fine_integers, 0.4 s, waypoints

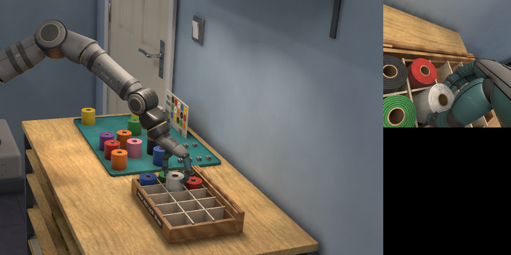R 543 -319 83, 0 0 -100, 60 -80 0, 41, tips 12 11 104, 18 65 105, 3 65 105. Base. Camera -74 -1741 803, 39 85 -35, 92 -39 7
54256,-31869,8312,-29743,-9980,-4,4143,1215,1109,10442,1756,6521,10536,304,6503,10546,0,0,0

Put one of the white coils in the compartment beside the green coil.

54264,-31850,6207,-29748,-9985,-11,2649,1288,2899,10146,1704,5383,10337,338,5871,10418,3,5,0
